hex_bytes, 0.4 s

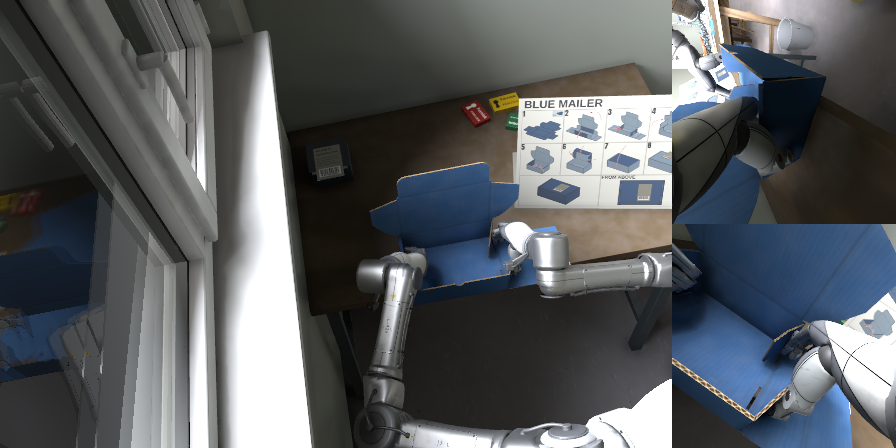R 194 1546 901, -16 99 3, -25 -7 97, 79, tips 11 3 134, 25 98 136, 7 98 135, -12 99 131. L -60 1533 903, -22 66 72, -96 -27 -4, 4, tips 17 -41 133, 23 -62 133, 5 -58 135, -11 -57 129. Base. Camera 2373, -13 82 55, 99 15 0

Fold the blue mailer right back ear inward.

9CC82F82F7DF7E99C70007E77607ED8038A27E48018688017FF868801800800800800800800FEA800800800800800800800800800800800800800800800
